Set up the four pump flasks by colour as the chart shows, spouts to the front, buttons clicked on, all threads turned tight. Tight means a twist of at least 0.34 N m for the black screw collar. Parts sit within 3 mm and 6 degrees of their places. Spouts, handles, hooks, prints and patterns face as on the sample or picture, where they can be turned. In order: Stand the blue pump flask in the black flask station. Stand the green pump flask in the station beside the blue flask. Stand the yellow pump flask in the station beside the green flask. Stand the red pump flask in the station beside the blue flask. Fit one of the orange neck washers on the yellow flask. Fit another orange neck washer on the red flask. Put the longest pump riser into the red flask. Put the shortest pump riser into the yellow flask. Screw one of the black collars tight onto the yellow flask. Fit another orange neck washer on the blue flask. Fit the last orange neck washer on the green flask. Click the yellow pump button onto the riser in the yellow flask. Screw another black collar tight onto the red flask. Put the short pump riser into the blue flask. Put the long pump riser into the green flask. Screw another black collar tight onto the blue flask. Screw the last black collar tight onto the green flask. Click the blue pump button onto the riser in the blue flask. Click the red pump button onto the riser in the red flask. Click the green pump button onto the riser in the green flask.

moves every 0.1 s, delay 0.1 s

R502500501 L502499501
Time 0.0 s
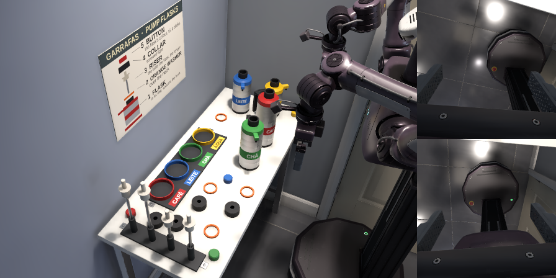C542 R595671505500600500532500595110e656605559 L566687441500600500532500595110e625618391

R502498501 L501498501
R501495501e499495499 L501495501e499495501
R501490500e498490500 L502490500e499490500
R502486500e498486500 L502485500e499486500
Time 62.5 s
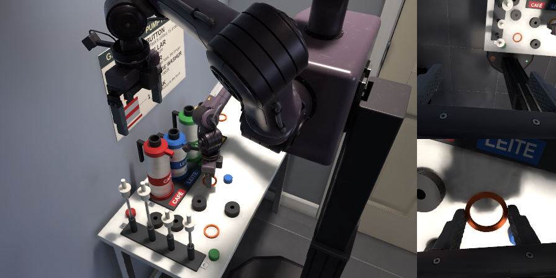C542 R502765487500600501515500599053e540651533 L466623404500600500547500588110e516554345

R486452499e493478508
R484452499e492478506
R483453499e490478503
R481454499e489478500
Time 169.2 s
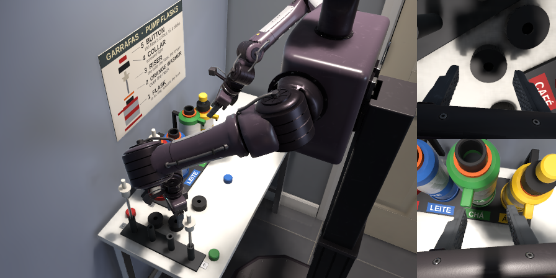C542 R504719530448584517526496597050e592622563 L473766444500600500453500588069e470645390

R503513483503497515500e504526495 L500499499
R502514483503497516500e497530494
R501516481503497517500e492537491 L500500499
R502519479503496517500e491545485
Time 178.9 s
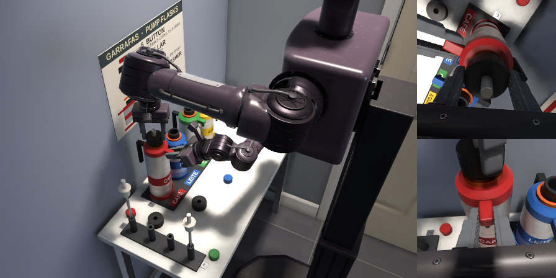C542 R468721477422549539545500589017e573684505 L456709483500600500401500512054e469606417

L500501500500546500500
L500501500500546500500
L500501500500546500500e504496507
L500501500500545500500
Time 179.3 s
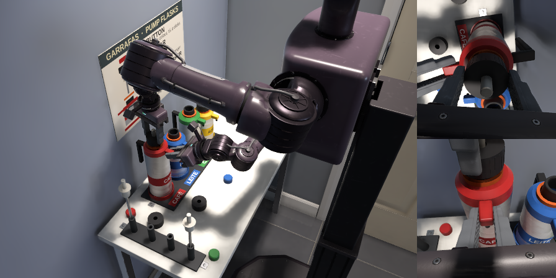C542 R468721477422549539545500589017e573685505 L456709483500600500431500572054e471601419

L500501500500540500500
L501501500500533500512
L501501500500520500500
hold
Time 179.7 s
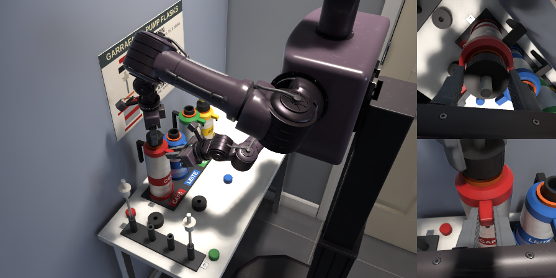C542 R468721477422549539545500589017e573685505 L456709483500600500483500599054e473598421

hold
hold
R501499499
L501499499500499500500
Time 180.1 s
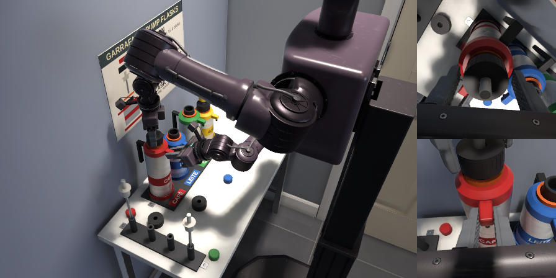C542 R468721477422549539545500589017e573685505 L456709483500600500489500599066e473597422

L501499499500493500500
L501499499500485500500
L501499498500474500500
L502499499500464500500
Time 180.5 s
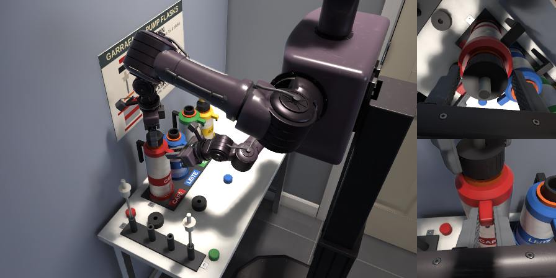C542 R468721477422549539545500589017e573685505 L456709483500600500478500598066e473598421

L502499499500456500500
L502500498500451500500
L502500498500448500500
L502499499500447501500
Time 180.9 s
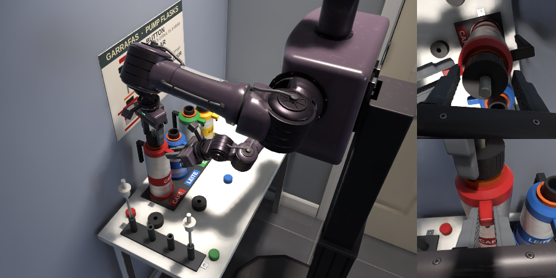C542 R468721477422549539545500589017e573685505 L456709483500600500424500565066e470603418

L502499499500447501500
L503500499500448500500
L503500499500448500500
L502499500500447500500
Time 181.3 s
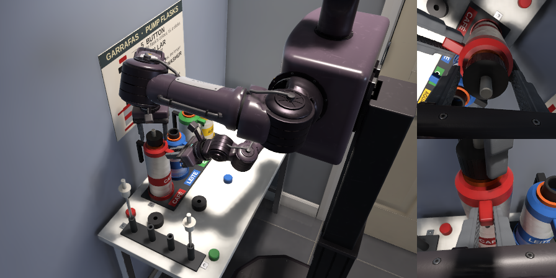C542 R468721477422549539545500589017e573685505 L456709483500600500401500490066e468610415

L502499500500447500500e500505502
L502499500500448500500e500501503
Re499500501 L502499500500448500500e502500504
Re500500501 L502500500500447500500e502500504
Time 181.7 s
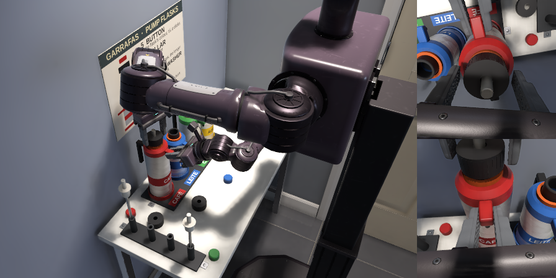C542 R468721477422549539545500589017e573685505 L457709483500600500438500421066e468613415

L501499501500447500500e501500504
R501499500500500501500e499500500 L502499500500447500500e502501504
L502499500500447500500e500502503
L501499500500448500500e502502504
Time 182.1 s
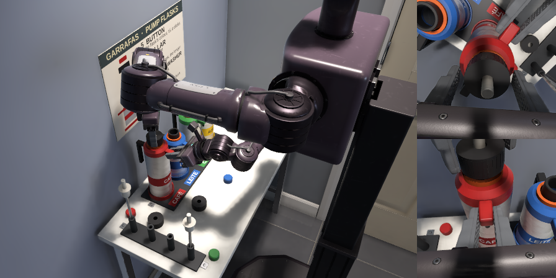C542 R468721477422549539545500589017e573685505 L457709483500600500515500401066e468613415

Re499501501 L500500500499447500500e502500505
L501500501499447500500e501502505
Re498504501 L501499501500448500500e501501503
L500498500500448501500e501501502
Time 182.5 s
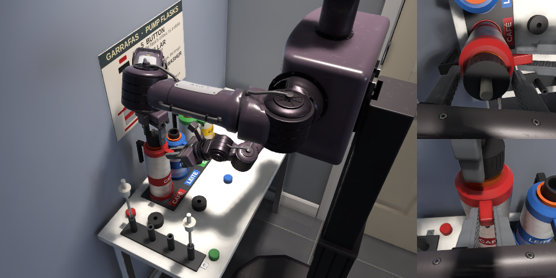C542 R468721477422549539545500589017e573686505 L457710484500600500582499442066e468613416

L500499499500447501500e501501502
L501500499500447500500e500501503
L500499499500447500500e500501503
L500499499500448500500e502499502
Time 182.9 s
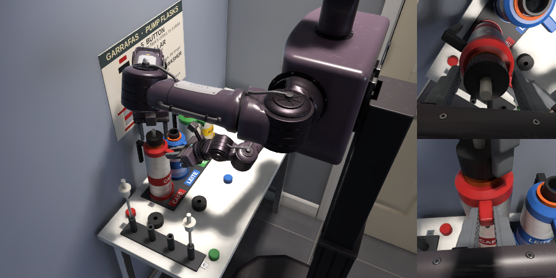C542 R468721477422548539545500589017e573685505 L456709484500600500598500518066e468613416

L501499499500456500500
L501499499500467500500
L501500499500481500500
hold
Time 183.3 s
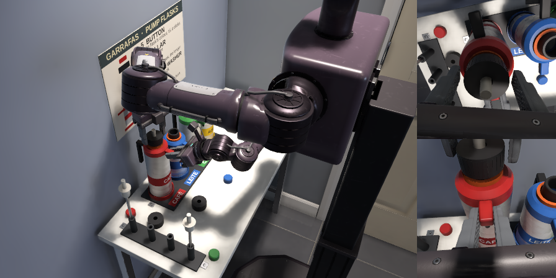C542 R468721477422548539545500589017e573685505 L456709484500600500566500575066e468614415

hold
hold
hold
L502499499
L503498498
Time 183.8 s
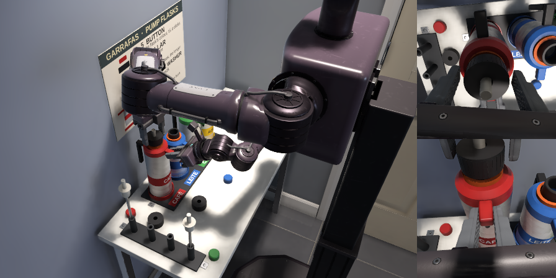C542 R468721477422549539545500589017e573685505 L456709484500600500562500578066e468615415

L502498498
hold
hold
hold
L501500500500500500460
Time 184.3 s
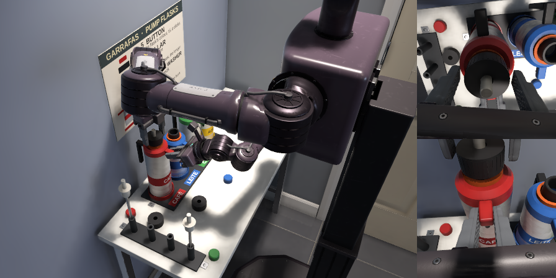C542 R468721477422549539545500589017e573685505 L456709483500600500562500578066e468615415

L501500499500500500460
L502499499500500500460
hold
L501499500500500500460
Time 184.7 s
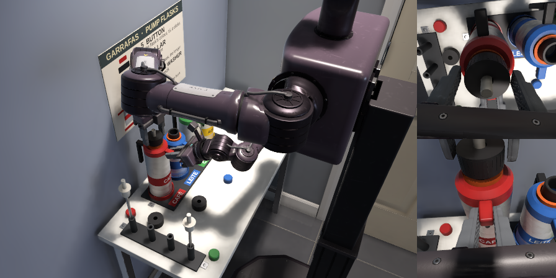C542 R468721477422549539545500589017e573685505 L456709483500600500562500578056e468615415

L501499499500500500490
L501499499500503501490
L501499499500510500490e501495504
L501499500500521500500
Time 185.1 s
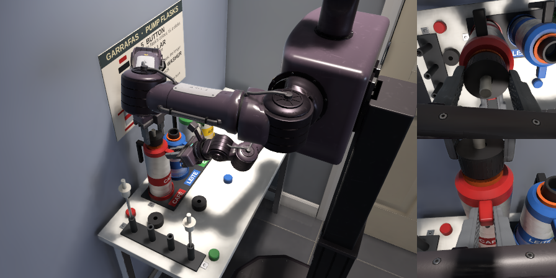C542 R468721477422549539545500589017e573685505 L456709483500600500565500576054e468615415

L502499500500531500500
L502499500500540500500
L502499500500548500500e502488505
L502499500500552500500
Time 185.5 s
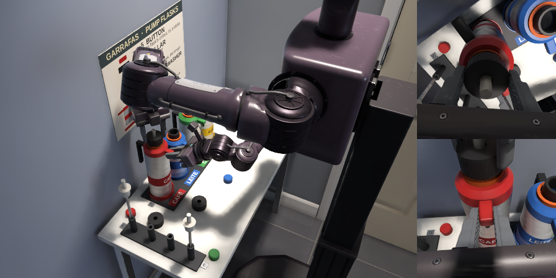C542 R468721477422549539545500589017e573685505 L456709483500600500591500542054e469611416

L503499500500552500500e504486507
L503499500500552500500
L503499499500553500500
L503499499500553499500
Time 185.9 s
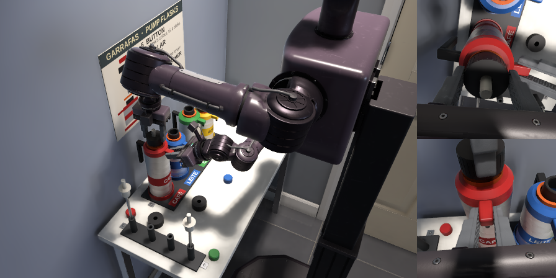C542 R468721477422548539545500589017e573684505 L457709483500600500590500456054e470605418

L503499499500553499500e503494504
L503499499500553499500e501500502
L502499498500553499500
L502499498500553499500e501499502
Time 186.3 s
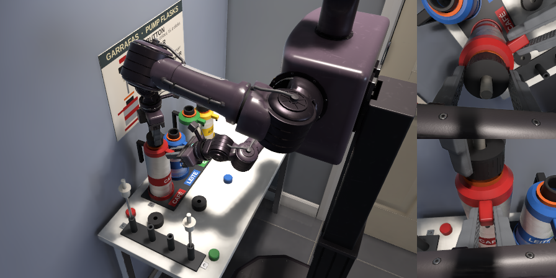C542 R468721477422549539545500589017e573685505 L457709483500600500530500405054e471602419

L502499498500552500500e500502501
L502499498500552500500e500504502
L502499498499553499500e500503501
L501499498499553499500e501502503
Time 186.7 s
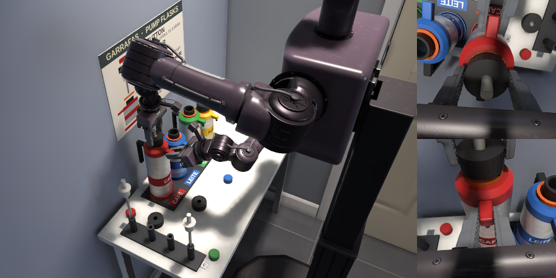C542 R468721477422549539545500589017e573685505 L457710483500600500452500412054e471601419

L501499498499553500500e500503501
L501499498499553500500e500503501
L501499498499552500500e501502503
L500499498499553500500e502501505
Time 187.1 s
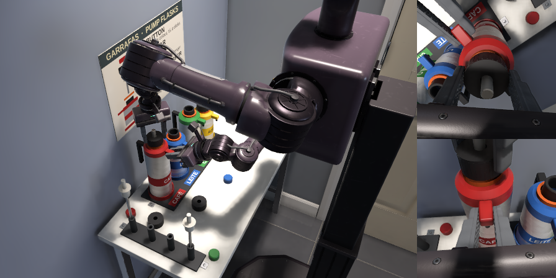C542 R468721477422549539545500590017e573685505 L457710483500600500403500474054e471601419

L500499498499553500500e501501503
L500499499500552500500e501503504
L500499499500553500500e501502503
L500499499500553500500e502501505
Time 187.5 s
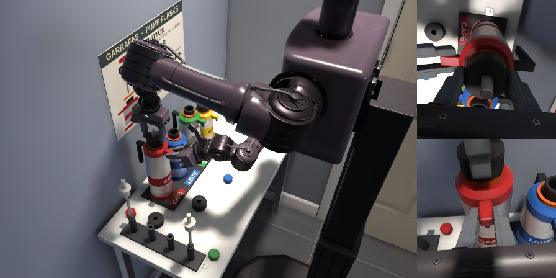C542 R468721477422549539544500590017e573684505 L456710483500600500414500551054e471601419

L500499499500553500500
L500499500500548501500
L501499500500539501500
L501499500500526500512
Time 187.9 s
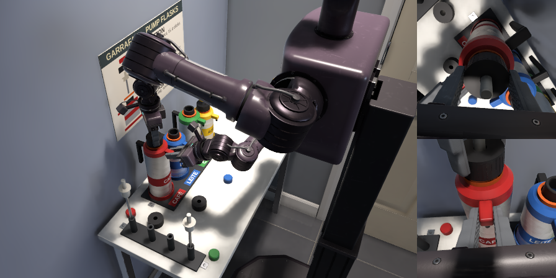C542 R468721477422549539544500590017e573684506 L456710483500600500473500596054e472599421

L501499499500512500500
hold
hold
hold
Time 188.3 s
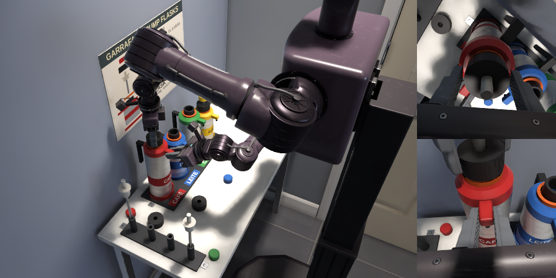C542 R468721477422549539545500590017e573684506 L456710483500600500489500599065e473597422

hold
L501499500500496500500
L501499500500489500500
L501500499500480500500
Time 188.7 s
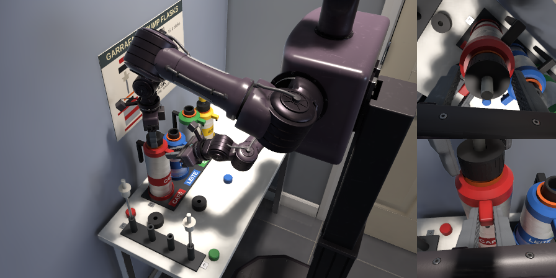C542 R468721477422549539545500589017e573684505 L456710483500600500485500599066e473597422

L502500499500470500500
L502499498500460501500
L502499499500452501500
L502500499500449500500
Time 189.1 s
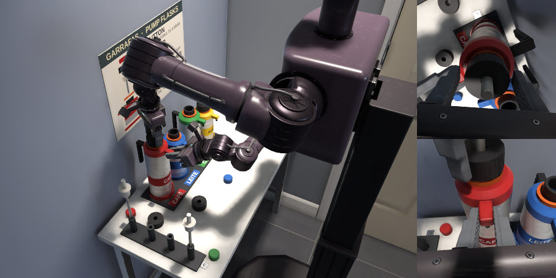C542 R468721477422549539545500589017e573684505 L456710483500600500438500578066e471600420

L502499499500448500500
L502499499500447500500
L502499499500447500500
L503499499500448500500
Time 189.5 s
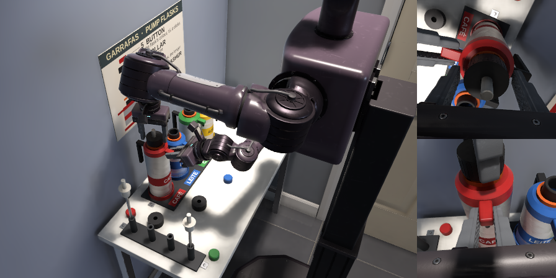C542 R468721477422549539545500589017e573684505 L456710482500600500400500510066e469607416

L503499499500448500500
L502500500500448500500
L502500500500447500500e500507502
Re499500500 L502499500499447500500e501502504
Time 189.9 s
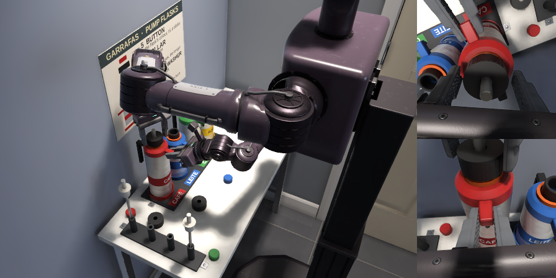C542 R468721477422549539545500589017e573684505 L457710482500600500424501435066e468613414

Re498504501 L502499501499448501500e502500505
L502500500500448501500e500500503
L501498501500447500500e501501503
L501499500500447500500e500500504
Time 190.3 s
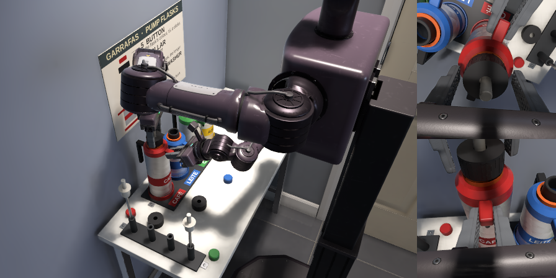C542 R468721477422549539545500589017e572684505 L457710483500600500493500400066e468613415

L502499501500447500500e501501504
L501499501500447500500e502499504
L501500500500448500500e501501503
L501499500500448501500e501502502
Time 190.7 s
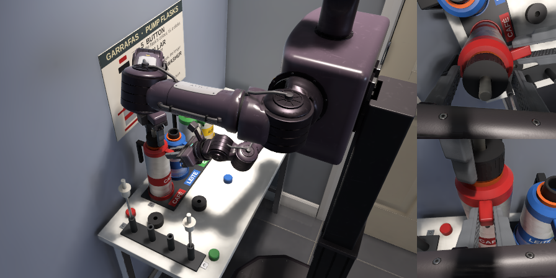C542 R468721477422549539545500589017e572684505 L457710483500600500567500426066e468613415

L501499500500447500500e500500503
L501499500500447500500e501502503
L500499500500447500500e500502503
L500500499500447500500e500500503
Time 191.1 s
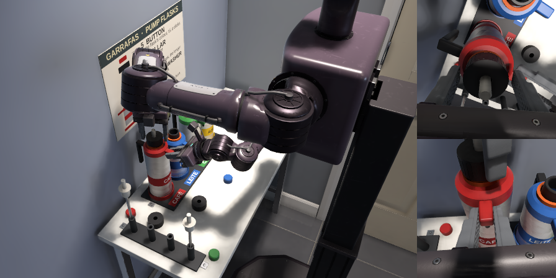C542 R468721477422549539545500589017e572685506 L457710483500600500600500497066e468613415

L500499499500447500500e501500502
L501499499500448500500e501500502
L501499499500448500500
L501499499500452500500e499509501
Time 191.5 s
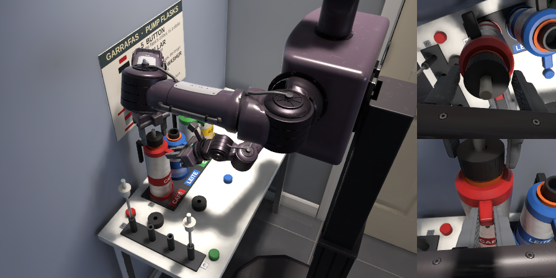C542 R468721477422549539545500589017e572685506 L456710483500600500572500570066e468613415

L501500498500460500500
L501499498500473500500
L501499499500488500500
hold
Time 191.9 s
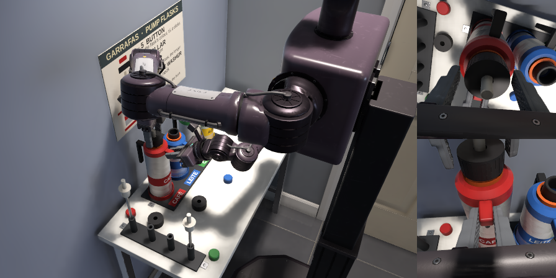C542 R468721477422549539545500589017e572685506 L456710483500600500528500596066e468617414

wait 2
L502499499500500500460
L502499499500500500460
L501499499500500500460
hold
